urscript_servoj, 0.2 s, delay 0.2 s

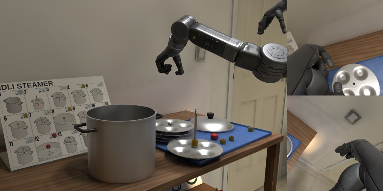R joints 116 4 -61 82 72 -115 70, 436 41 459, 0 0 -100, 100 0 0, 96, tips 15 -12 123, 21 106 124, 4 106 125, -13 107 122, -28 104 102. L joints 86 60 -46 44 83 -81 -5, 560 567 277, 4 -34 -94, -99 -15 1, 20, tips 17 -22 106, 17 -72 108, 7 -44 74, -10 -40 66, -21 -39 59. Torso joints 317. Base. Camera -234 1372 403, 76 -63 -18, -64 -77 0
servoj([2.0176, 0.0772, -1.0671, 1.4253, 1.2524, -2.0047, 1.2209]) # right
rq_move(0) # right
set_thumb([0.015, -0.012, 0.123]) # right
set_index([0.021, 0.106, 0.124]) # right
set_middle([0.004, 0.106, 0.125]) # right
set_ring([-0.013, 0.107, 0.122]) # right
set_little([-0.028, 0.104, 0.102]) # right
servoj([1.5026, 1.0445, -0.8023, 0.7672, 1.4462, -1.4177, -0.0915]) # left
rq_move(201) # left
set_thumb([0.017, -0.022, 0.106]) # left
set_index([0.017, -0.072, 0.108]) # left
set_middle([0.007, -0.044, 0.074]) # left
set_ring([-0.010, -0.040, 0.066]) # left
set_little([-0.021, -0.039, 0.059]) # left
set_torso([0.317])
set_base([0.000, 0.000, 0.0000])

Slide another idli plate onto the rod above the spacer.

servoj([2.0187, 0.0764, -1.0662, 1.4260, 1.2533, -2.0060, 1.2225]) # right
servoj([1.2209, 1.0807, -0.7900, 0.9451, 1.4253, -1.1424, 0.1512]) # left
set_thumb([0.017, -0.023, 0.106]) # left
set_base([0.000, 0.000, -0.0001])
